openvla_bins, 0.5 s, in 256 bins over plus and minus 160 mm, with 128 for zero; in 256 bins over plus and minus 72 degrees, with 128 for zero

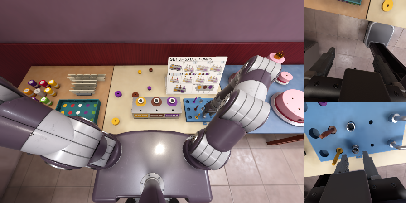R 384 86 856, 0 48 88, 100 -1 1, 37. L -415 148 563, 0 47 88, 100 -1 0, 94. Base. Head 0 62. Camera 884, 0 -47 -88

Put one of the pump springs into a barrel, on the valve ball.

128 137 143 128 128 128 100 128 128 128 128 128 128 255 128 128 128 128 128
